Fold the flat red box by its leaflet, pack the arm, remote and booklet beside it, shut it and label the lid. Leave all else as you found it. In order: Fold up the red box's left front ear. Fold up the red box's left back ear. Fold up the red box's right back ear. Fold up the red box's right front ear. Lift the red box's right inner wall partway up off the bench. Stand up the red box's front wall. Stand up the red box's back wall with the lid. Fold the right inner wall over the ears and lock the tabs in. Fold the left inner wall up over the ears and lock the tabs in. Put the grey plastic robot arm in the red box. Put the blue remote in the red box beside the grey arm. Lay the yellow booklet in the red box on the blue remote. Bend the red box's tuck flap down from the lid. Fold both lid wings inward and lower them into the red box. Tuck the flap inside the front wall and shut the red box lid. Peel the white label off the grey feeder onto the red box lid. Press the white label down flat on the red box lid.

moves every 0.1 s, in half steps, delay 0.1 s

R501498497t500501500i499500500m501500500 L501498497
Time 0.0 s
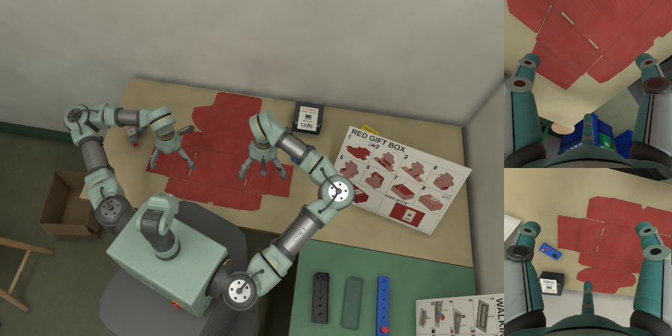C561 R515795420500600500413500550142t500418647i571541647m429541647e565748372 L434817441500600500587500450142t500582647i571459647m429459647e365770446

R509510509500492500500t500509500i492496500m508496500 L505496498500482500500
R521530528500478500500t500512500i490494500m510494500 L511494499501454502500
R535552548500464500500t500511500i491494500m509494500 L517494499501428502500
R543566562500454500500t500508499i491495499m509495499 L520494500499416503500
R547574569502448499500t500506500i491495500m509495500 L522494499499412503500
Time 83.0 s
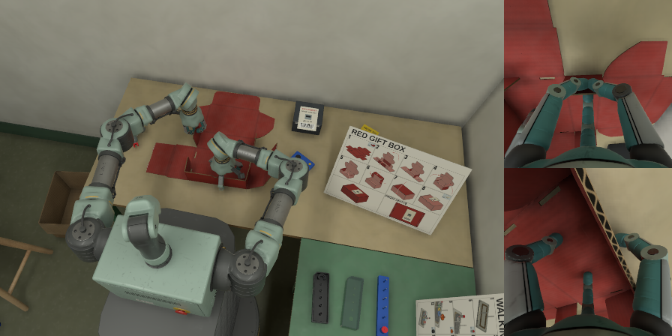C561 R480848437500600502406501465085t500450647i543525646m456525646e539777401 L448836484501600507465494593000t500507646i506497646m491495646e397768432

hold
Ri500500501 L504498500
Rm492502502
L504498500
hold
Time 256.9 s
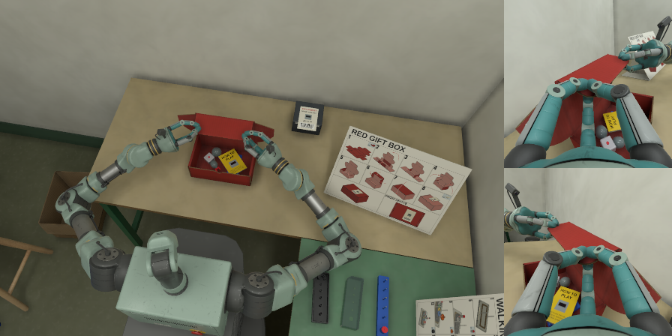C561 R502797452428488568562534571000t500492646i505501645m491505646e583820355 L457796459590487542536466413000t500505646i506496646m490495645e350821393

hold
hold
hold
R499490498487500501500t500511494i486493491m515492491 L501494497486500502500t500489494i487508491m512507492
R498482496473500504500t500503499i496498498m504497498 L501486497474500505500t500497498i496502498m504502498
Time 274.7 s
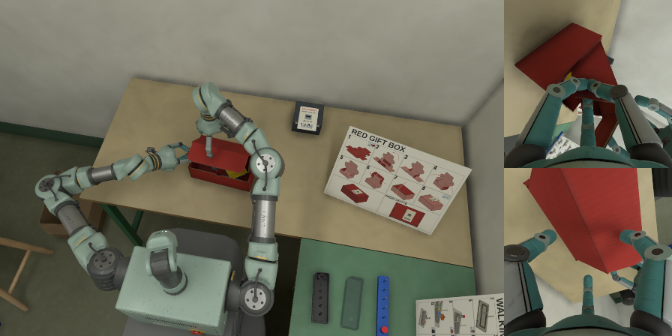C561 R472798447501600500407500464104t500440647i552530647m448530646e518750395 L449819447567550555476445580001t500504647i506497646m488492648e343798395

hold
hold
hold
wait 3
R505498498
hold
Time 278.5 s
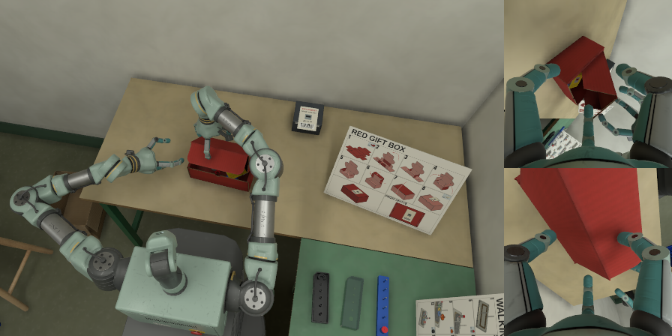C561 R471802447501600500407500464101t500440647i548529647m448530646e518753396 L430815443564556552475451584093t500554647i547473647m452473647e330792381

Ri501500500 L474494602422480522500
Ri502500500 L493502600422480522500
L515512596430480521500
Ri502499500 L535524592438482519500
L552536586450486516500
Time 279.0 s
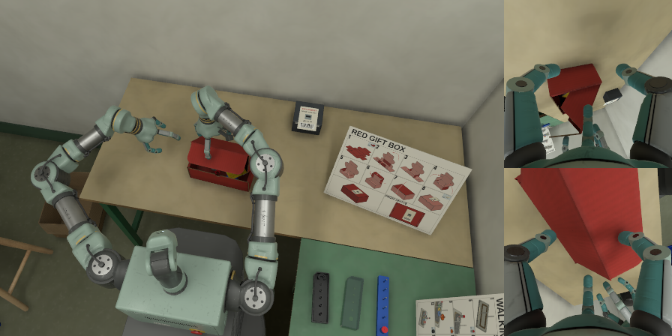C561 R471802447500600500407500464102t500440647i549530647m448530646e518753396 L425817463548585521467496594093t500554647i547473647m453473647e346781399

Ri503500499 L561540580458488515500
L554536565470490511500
L545530550477490508500
L535524539482492508500
Ri501500500 L533524533484494507500
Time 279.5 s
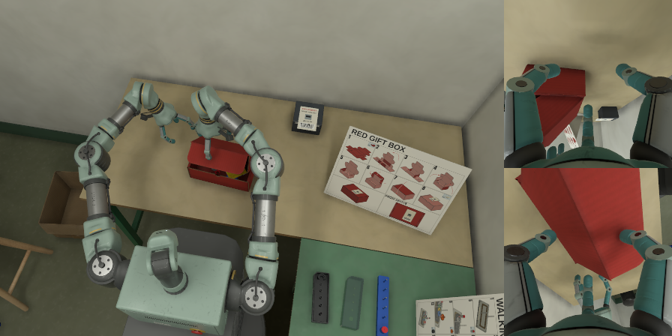C561 R471802447500600500407500464104t500440647i552530646m448530646e518753396 L436825478540592499459518589093t500554647i547473647m453473647e377778415

L538522526485496507500
L542524514489496505500
Ri500501500 L546528503491496504500
L548528494
L553530480496498502500
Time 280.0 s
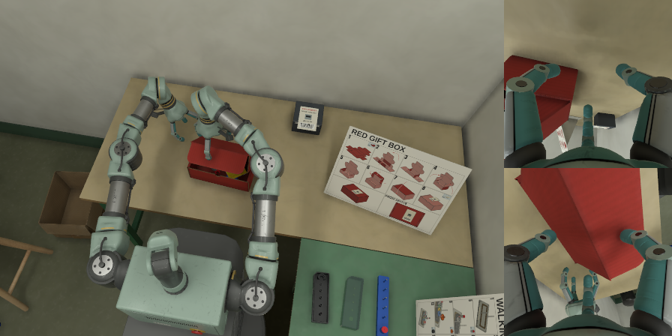C561 R471802447500600500407500464104t500440647i553530646m448530646e518753396 L444831483537593491456526586093t500554647i547473647m453473647e403779419

L553528471
Ri500500501 L550528466
L540520471
L526512479
Ri499500500
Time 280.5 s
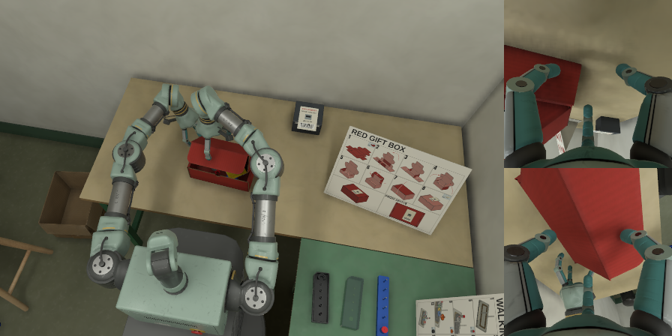C561 R471802447500600500407500464105t500440647i553530647m448530646e518753396 L454837479536593490455527585093t500554647i547473647m453473647e405783419

hold
hold
Ri499499500
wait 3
L499498494
hold
Ri498499500
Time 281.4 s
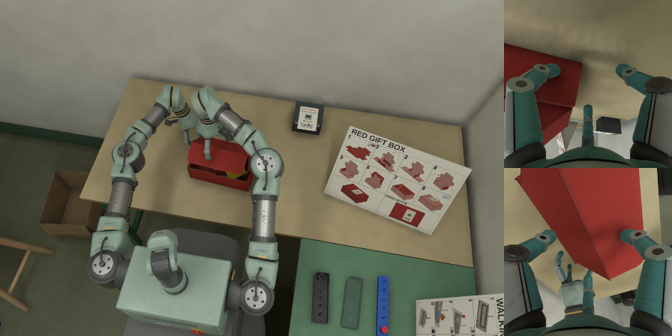C561 R471802447500600500407500464104t500440647i553530647m448530646e518753396 L455838478536593490455527585093t500554647i547473647m453473647e404783419

L499496494
hold
hold
L500498485
L498500477
L498502468
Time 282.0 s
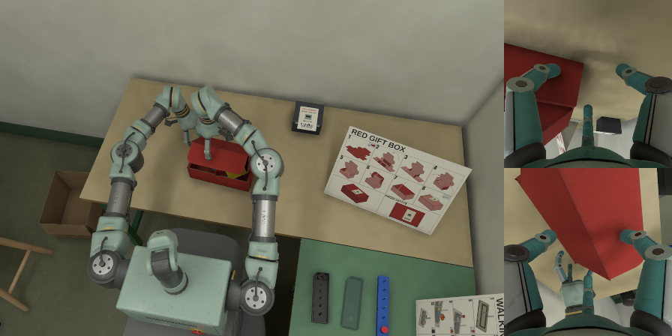C561 R471802447500600500407500464104t500440647i552530647m448530646e518753396 L455838477536593490455527585093t500554647i547473647m453473647e401783419

L498502468500502500500
L499500474
hold
hold
hold
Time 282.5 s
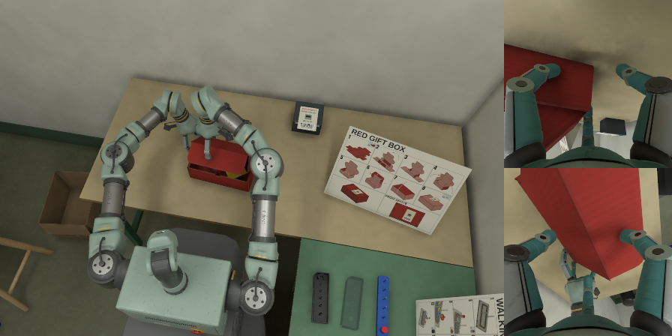C561 R471802447500600500407500464104t500440647i552530646m448530646e518753396 L454839473536593490456526586093t500554647i547473647m453473647e395784419

hold
hold
hold
L503496497
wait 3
R502498490503514501500 L501498497
R504502485503524501500
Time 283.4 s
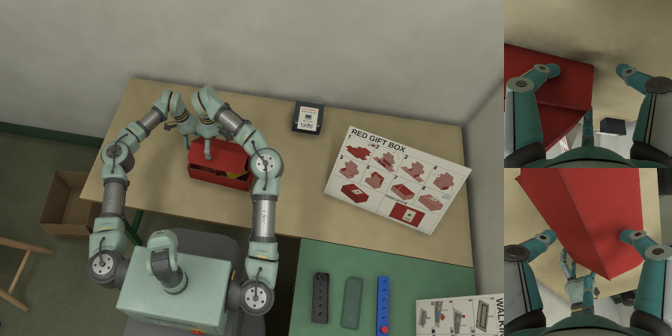C561 R471802447500600500407500464104t500440647i552530646m448530646e518753396 L455838473536593490456527586093t500554647i547473647m453473647e395784419

R505510487500522500500i498500501
R505520491500512500500
R504528498
R503530501
R502530505i500501500
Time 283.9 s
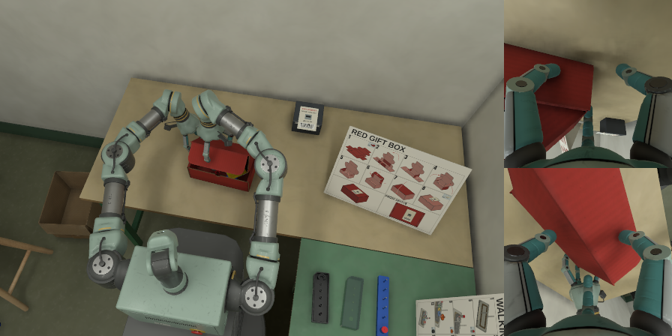C561 R472805446500600500403500475103t500440647i551529647m448530646e521755396 L455839473536593490456527586093t500554647i547473647m453473647e396784419

R504528509
R506528513i500501500
R507526515i499500500
R507524516
R506522519i497498500
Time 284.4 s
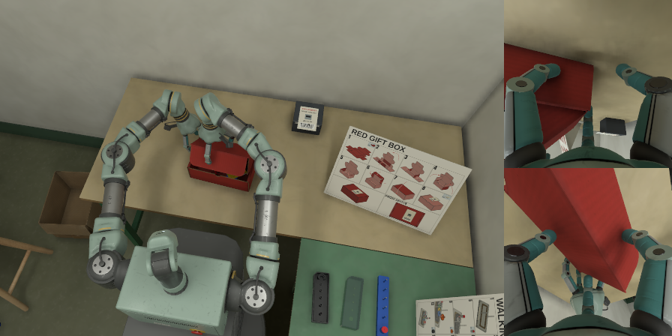C561 R472811448500600500403500475106t500440647i554532646m448530646e521759397 L455839473536593490456527586093t500554647i547473647m453473647e396784419

R507520521
R507518521i495497501
R507518516i494496501
R505518511i493496501
R503524503504500498500i492495501 Lm501498499
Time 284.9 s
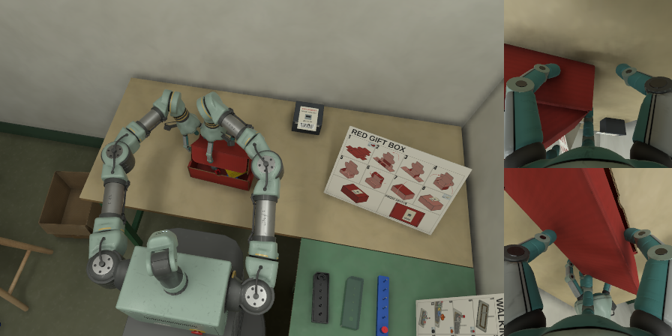C561 R473815452500600499403500475107t500440647i556532646m448530646e519762398 L455838473536593490456527586093t500554647i547473647m452474647e396784419

R502526495508500498500i491495501
R501526488518500496500i490495501
R500524485523500494500 Lm502497500
R499522483530502493500i491495501
R498522481530502493500m501500501
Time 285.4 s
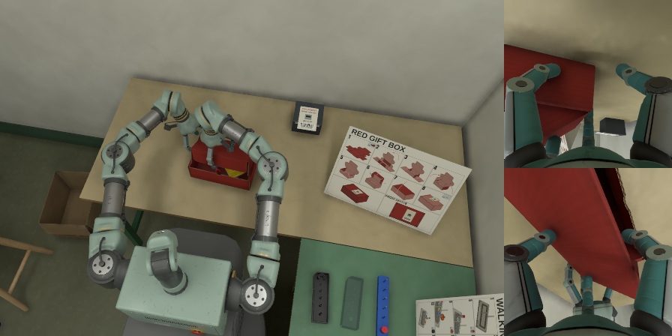C561 R473820451504599511403507475106t500440647i553531646m447530646e524764398 L455839473536593490455527585093t500554647i547473647m452474646e396784419

R496520477530500493500i492496501 Lm503497500
R495516478528500494500i492496501 Lm503497500
R496510482521500497500m503500500 Lm503497500
hold
R499500494504502500500t500502500 L500496496
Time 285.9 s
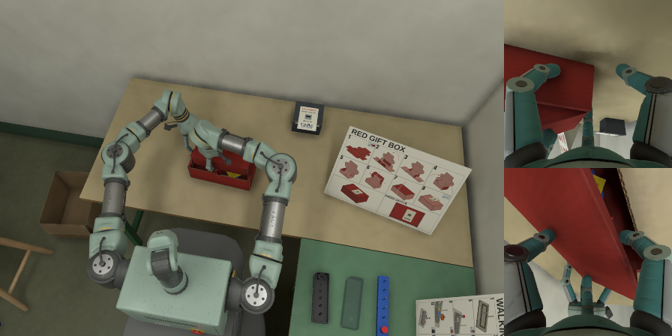C561 R472823449508596528404515476104t500438647i550529647m446529647e529765398 L455839473536593490455527585092t500554647i547473647m453473646e396784419

Rt500503500i495498500m503501500
R501500497i496498500m503501500
Ri496499500 Lm502497501
R501500497496500500500t500494500i505504501m496505501
R501498497486498504500t500483500i514509501m486510500
R501496497478496505500t500478500i520513500m480514499 Lm501498500
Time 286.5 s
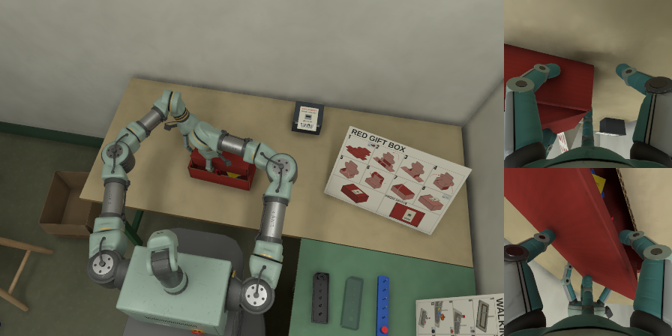C561 R472823449508595529404515477105t500438647i551530647m447530647e529765398 L455838473536593490455527585092t500554647i547473647m453473647e396784419

R500492496475498507500t500481498i518511498m483511498
R498492492475498507500t500494499i515509496m493503499 Lm499501500
R498494492475500507500i510506496m501498501
R500496491477500506500t500502501i501500499m503497501 Lm499502500
R499498489480500505500t500501501i496497502
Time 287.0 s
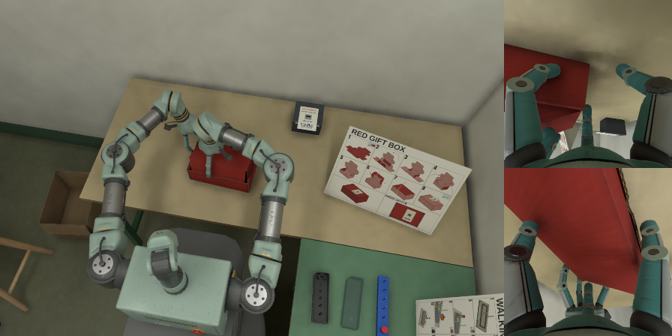C561 R472823447503599512404506474142t500417646i577545645m427543646e527765398 L455838473536593490456527586092t500554647i547473647m454472647e396784419

R499502487482500504500i494496502
R498504486483500506500
R499508487483500506500t500502500
R499514487485500505500
R499518487486500504500t500504501m503501501
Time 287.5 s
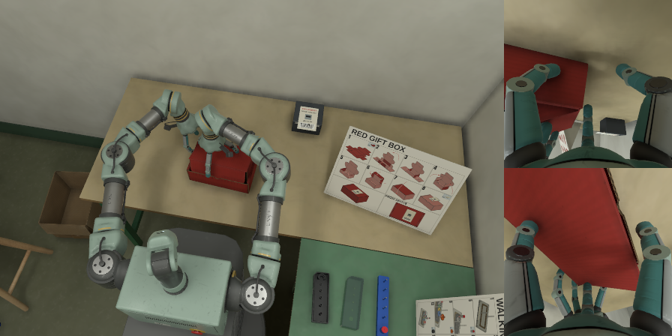C561 R471823446500600499404499473142t500415646i571541647m427540646e524766399 L455838473536593490456527586092t500554647i547473647m453473647e396784419

R499520489488500503500t500505502
R499518489m504501501
R499518489492502502500t500505502
R498516492492500502500t500505502m504500502
R499514494492500502500t500505502m504499502
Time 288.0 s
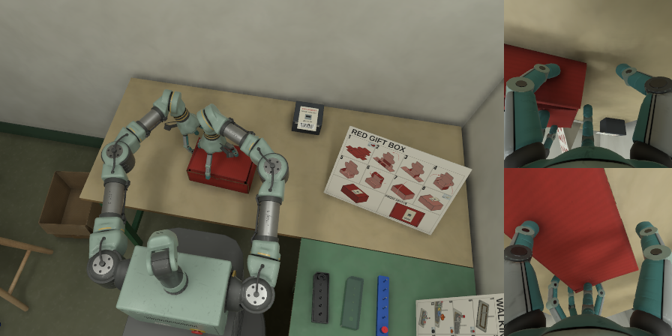C561 R471826444498600492404496473142t500417646i571541647m428542646e523768399 L455839473536593490456527586092t500554647i547473647m453473647e396784419

hold
Rt500505502
R500508496496500502500m505499502
hold
hold
R501482493t500508501i496498500m507497501 L492490510t500496500i497502500m503502500
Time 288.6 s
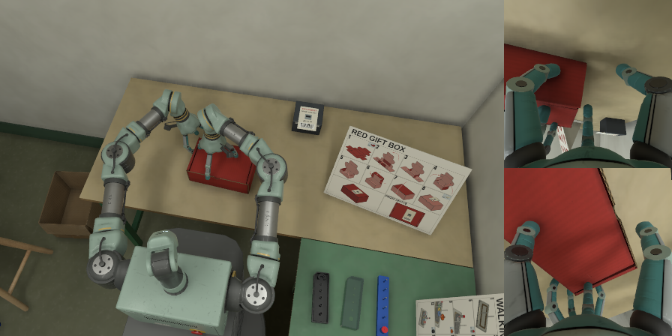C561 R471827444498599490404495474142t500417646i571541647m428542646e522769400 L455838473536593490456527586092t500554647i547473647m453473647e396784419

R503456492t500514500i490494500m512493500 L479478525t500488500i490506500m509506500
R510430484i490494500 L460454529m509506500
R524416471t500508499i491494499m508494499 L446432522t500488500i490506500m510506500
R543424445t500505500i491494500m509494500 L432414511t500488500i489506500m511506500
R562436423t500505500i490494500m510494500 L426408501t500488500i489506500m511506500
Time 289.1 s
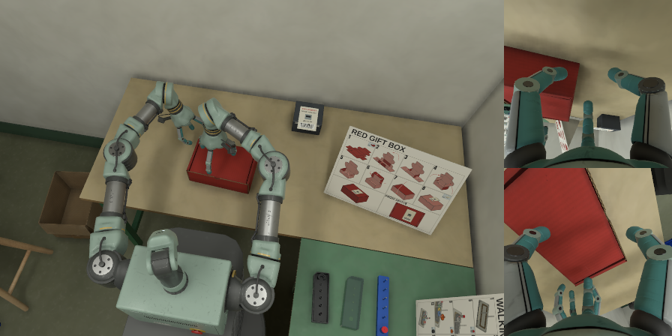C561 R473816441497599489404494474119t500432646i558534647m442534647e524763398 L448831478536593490456527586067t500541647i536479647m464479647e399780419

R574448411t500505500i489494500m510494500 L426414477t500488500i489507500m512506500
R579452409t500506500i490494500m510494500 L428424449t500488500i489507500m512507500
R578454407t500507500i490494500m510494500 L432434423t500496499i494504498m507504498
R575454409t500508500i489494500m510494500 L435442406t500497500i497502499m503502499
R565460420t500509500i490494500m510494500 L438446398t500496499i495503498m505503498
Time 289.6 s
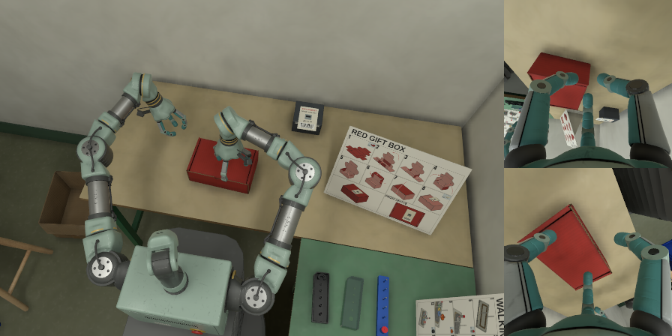C561 R488805423497599489404494474089t500442647i543525647m457525647e545756390 L433815471536593490456526586033t500525646i522488646m479488646e382770415

R553468438t500509500i490494500m511494500 L442448397t500490497i489506496m512507495
R533480461t500509500i490494500m511494500 L444450400t500499500i499500500m501501500
Rt500511500i489494500m511494500 L446452406t500495499i494503498m506504498
Rt500512500i489494500m511494500 L452458419t500504502i505497503m494497503
Rt500512500i489494500m511494500 L462466436
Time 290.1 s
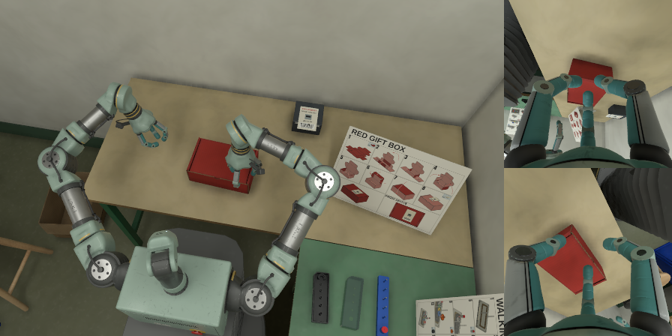C561 R497800413497599489404494474056t500457647i528516647m472516647e557753382 L420804450536593491455526586019t500519645i515491644m486492644e357766404

Rt500512500i489494500m511494500 L479480459
Rt500512500i489494500m511494500 L493488479
Rt500512500i495497500m505497500
Rt500512500i495497500m505497500
Rt500512500i496498500 L501498497
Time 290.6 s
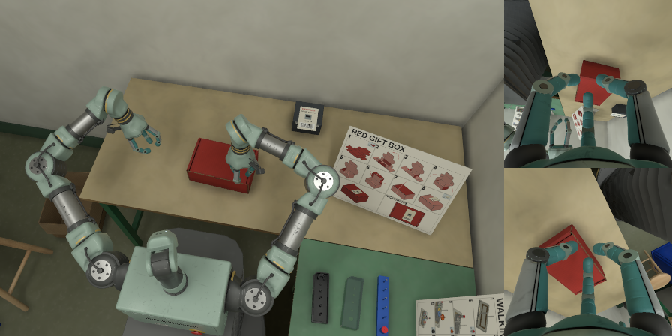C561 R497800414497599488404494474021t500478647i515509647m486508647e557752382 L416801444536593490456527586029t500522647i520488647m481489647e350765399

Rt500503498i493496497m507496497
Rt500508495i486492492m514492492
Rt500502500i498499499m502499499
Rt500507498i495497497m505497497
R500502500501496502500t500510496i489494493m511495493
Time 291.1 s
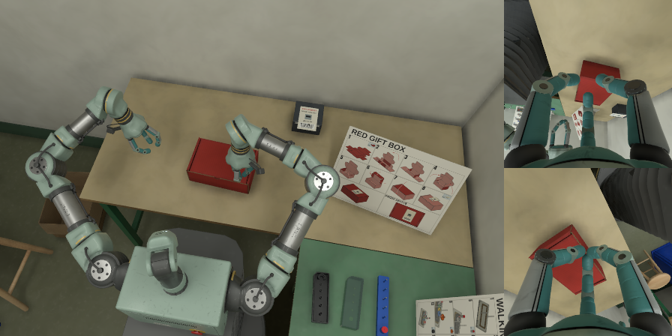C561 R497800414497599489404494474003t500487645i507504644m493504644e557752382 L416801444536593490456527586029t500522647i520488647m481489647e350765399

R498504501502492504500t500512494i486492490m514492490
R495508502502488508500t500496502i503503502m497503502
R492508506503482512500t500496503i502502502m498502502
R488512508505478515500t500497502e506516504
R484514509506472519500t500501500i498500499m501500499e507512501
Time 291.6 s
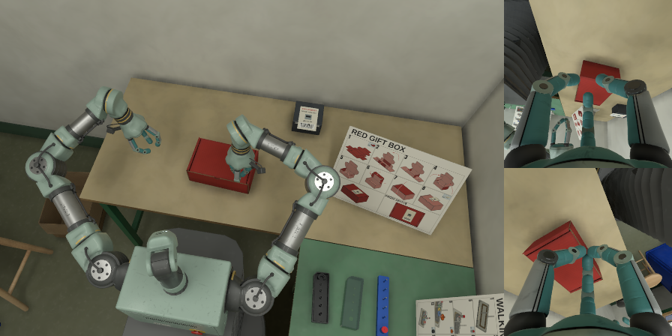C561 R495802415493599489406490466004t500487645i508504645m492504645e557754383 L416801444536593490456527586029t500522647i520488647m481489647e350765399

R481518511507468521500t500500501i504503502m496503502e509512500
R475518513509464524500t500499501i504503502e511516499
R472518515512462527500e511518499
R468518517515460533500e514520498
R464518518518458536500e516522497
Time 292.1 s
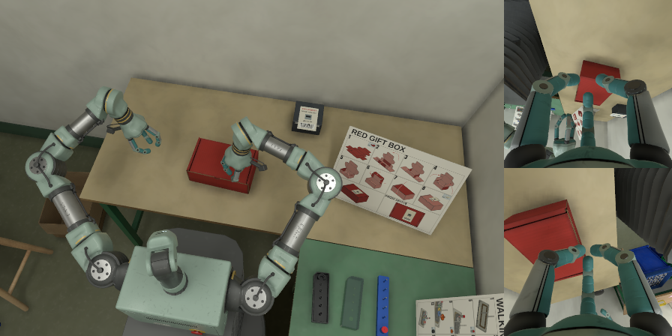C561 R490806418479597492421478443010t500487646i511506646m489506647e559757383 L416801444536593490456527586029t500522647i520488647m481489647e350765399

R461516520522458538500e516522497
R457514522525458541500e518526496
R455510523531458543500e518528496
R454504525534460546500e520530495
R455498527539464546500e520532495
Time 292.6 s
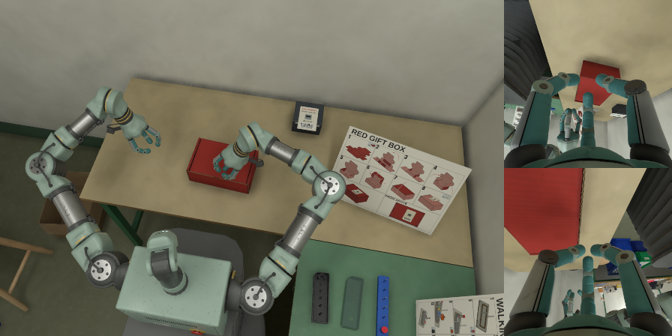C561 R480809423454589498450472418011t500487646i512507646m488507647e563761382 L416801444536593490456527586029t500522647i520488647m481489647e350765399

R458492532543468546500e520534495
R460488538548474546500e523534492
R464484543552478547500e521534493
R474480549556486545500e524534489
R483476554559492543500e522534490
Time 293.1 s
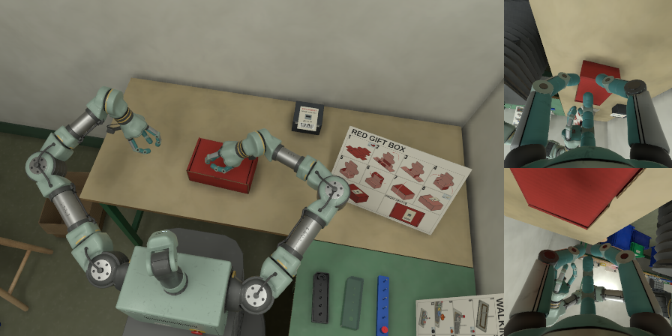C561 R470807432426567511477490403011t500487646i512507647m488507647e567767380 L416801444536593490456527586029t500522647i520488647m481489647e350765399

R494472560562500540500e520536491
R508472565564508535500e523536487
R521472570563516528500e519534489
R536476574563524522500e522536486
R550480576562532516500e520538486
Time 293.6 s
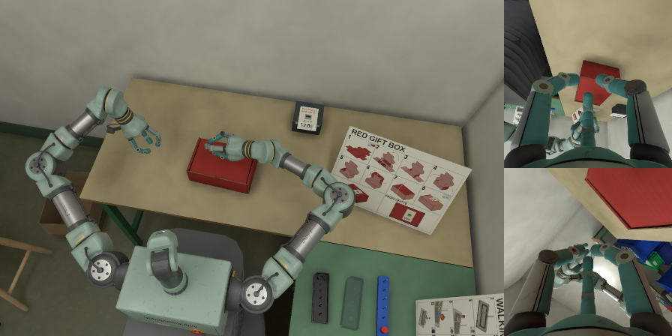C561 R470801446414535536473527408011t500487646i512507647m488507647e572773377 L416801444536593490456527586029t500522647i520488647m481489647e350765399

R565486576561538509500e518538485
R579492572558544502500e521538484
R591500569555548495500
R602508564549552487500
R609514556544554480500e514530487
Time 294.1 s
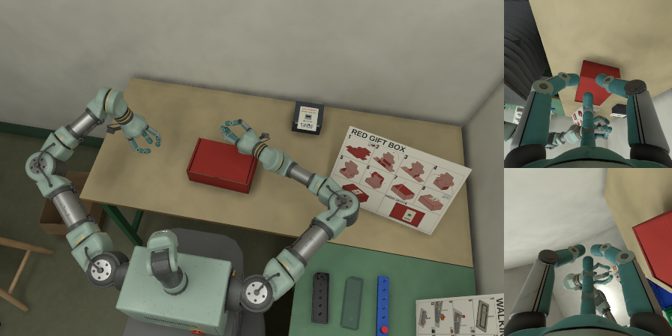C561 R488799465431509572448563443011t500487646i512507647m488507647e577781373 L416801444536593490456527586029t500522647i520488647m481489647e350765399

R616520546537556474500e515526484
R619528538532556470500e517532484
R621534528526556466500e515526484
R621534520520554462500e513522485
R617536510515552460500e511522486
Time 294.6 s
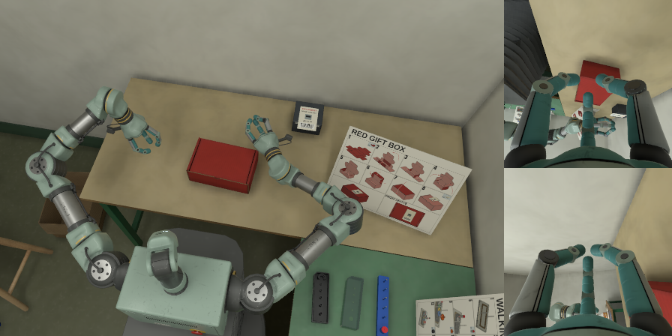C561 R511804473462501593448582478011t500487646i512507647m488507647e581785370 L416801444536593490456527586029t500522647i520488647m481489647e350765399

R614538503510550460500e511520486
R608538497506548460500e507522490
R599536490501544460500
R592534484500540461500
R582530482497536464500
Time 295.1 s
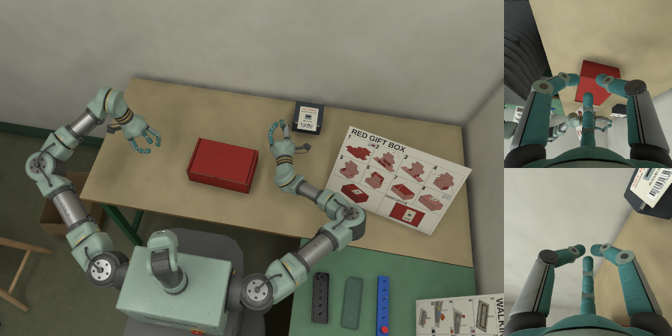C561 R536813474496501600471596498011t500487646i512507647m488507647e583789366 L416801444536593490456527586029t500522647i520488647m481489647e350765399

R572528480496532467500
R562522481496528471500
R553518480495522474500
R543514483495518480500
R535512486495514485500
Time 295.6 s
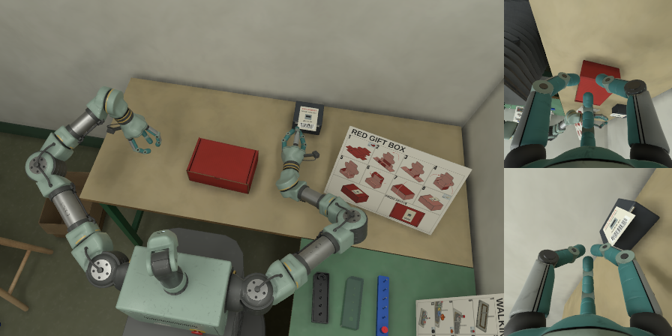C561 R551819470518503598493600498011t500487646i512507647m488507647e585791364 L416801444536593490456527586029t500522647i520488647m481489647e350765399

R524508489497512488500
R515504493
hold
hold
hold
hold
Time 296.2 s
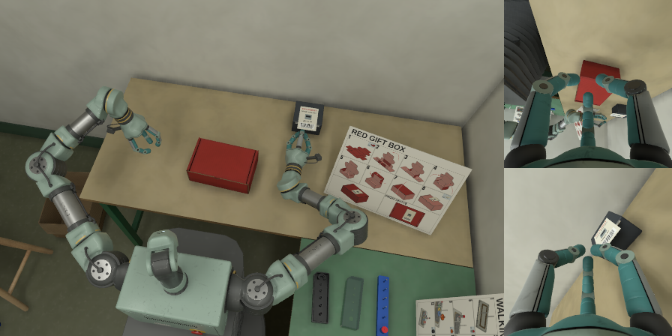C561 R555821469524503597499600497011t500487646i512507647m488507647e585792363 L416801444536593490456527586029t500522647i520488647m481489647e350765399

hold
hold
R497496497
hold
hold
R499496498
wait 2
R510516507t500494500i505503500m495503500
R520536515i506503500m494503500
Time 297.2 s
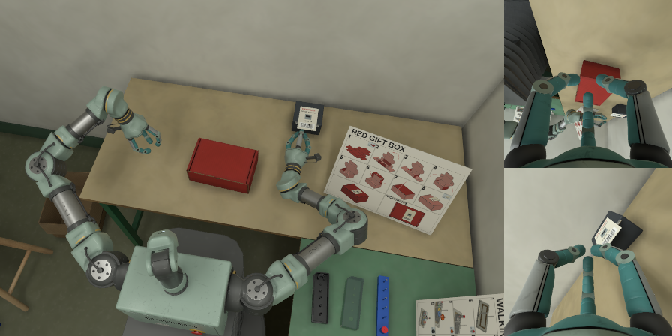C561 R554820469524503597499600497011t500486646i512507647m488507647e585792364 L416801444536593490456527586029t500522647i520488647m481489647e350765399

R528556522t500495500i505503500
R531558525
R529552531t500499500
R526538537499500498500
R519522542
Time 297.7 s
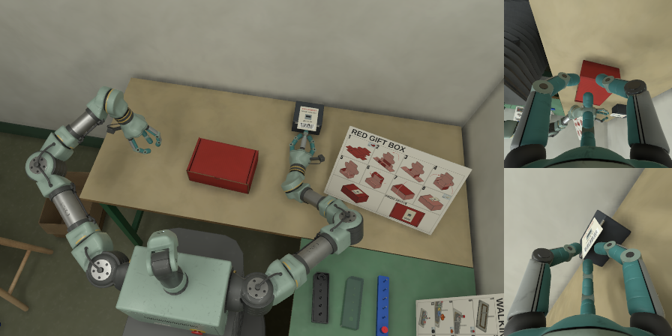C561 R560832474524503597499600497023t500480646i517510647m483510647e583797365 L416801444536593490456527586029t500522647i520488647m481489647e350765399

R515510542
R510502537
R508498532
R505496520
hold
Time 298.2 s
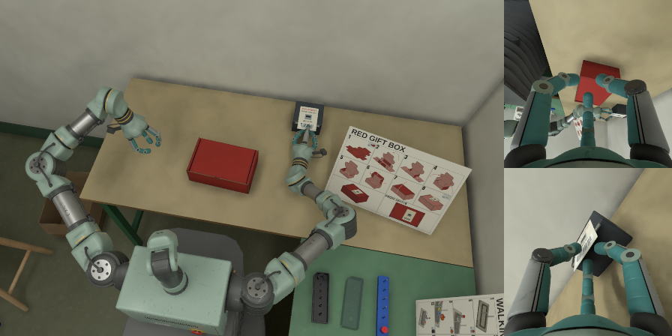C561 R563834483524503597500600496024t500480646i517510647m483510647e579799370 L416801444536593490456527586029t500522647i520488647m481489647e350765399

hold
hold
Rt500504500i496498500m504498500
Rm505498500
Rt500505500i496498500m505498500
Rt500505500i496497500m505497500
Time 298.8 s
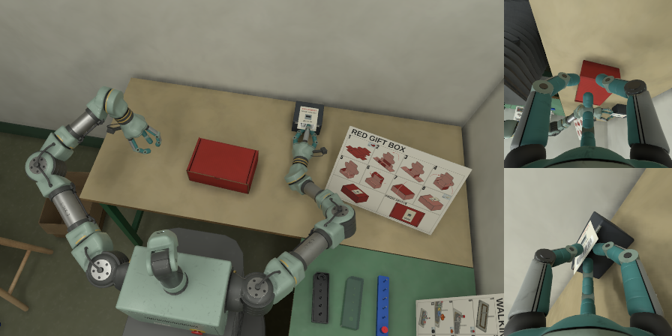C561 R563834483524504597500600496017t500484646i514508647m486508647e578799371 L416801444536593490456527586029t500522647i520488647m481489647e350765399

Rt500504500i496497500m505497500
Rt500505500i496497500m505497500
Rt500505500i495497500m505497500
Rt500505500i495498500m505497500
Rt500499500i495497500m505497500
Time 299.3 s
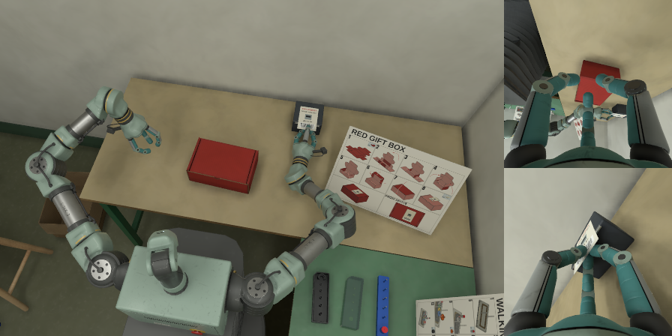C561 R563834483524504597500600496003t500490647i509505647m492505647e578799371 L416801444536593490456527586029t500522647i520488647m481489647e350765399

Rt500502499i497499499m503498498
Rt500507496i493496495m508495494
Rt500512494i488493491m513493490
Rt500512494i487493491m515492490
hold
R501496497
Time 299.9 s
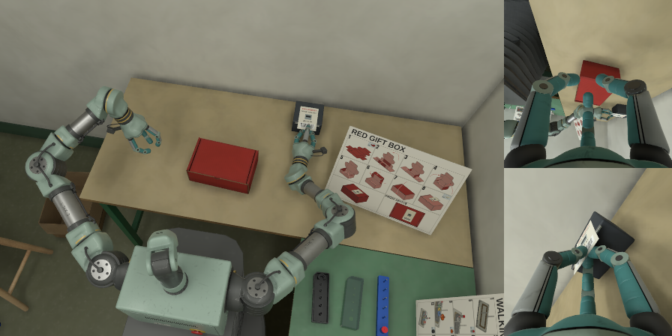C561 R563834484524504597500600496000t500491646i506503646m494503646e578799371 L416801444536593490456527586029t500522647i520488647m481489647e350765399

hold
R501494497
hold
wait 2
R499494494
R496488482
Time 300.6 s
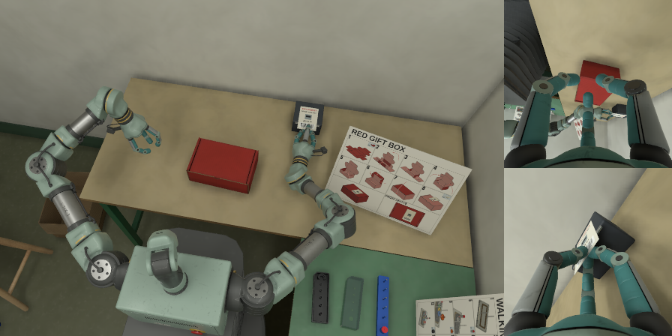C561 R563833484524504597500600496000t500492646i505503646m494503646e578798371 L416801444536593490456527586029t500522647i520488647m481489647e350765399

R494480468
R491466451
R490450445
R487438447e528466470
R485428448e526460471
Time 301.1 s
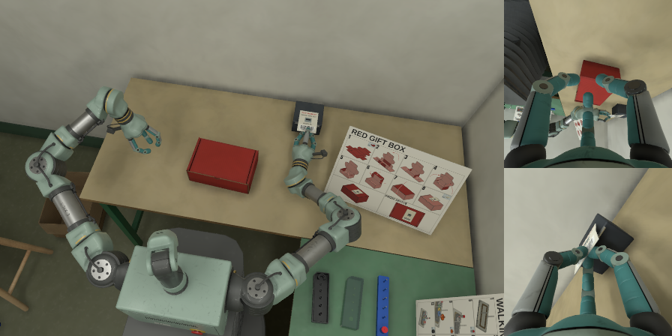C561 R562829477524504597500600496000t500492646i505504646m494504646e582796366 L416801444536593490456527586029t500522647i520488647m481489647e350765399

R475424450500498500500e521458475
R459426453500494500500e517464479
R432442463500490500500e505476496
R411462473500486500500e491484515
R395478482500484500500
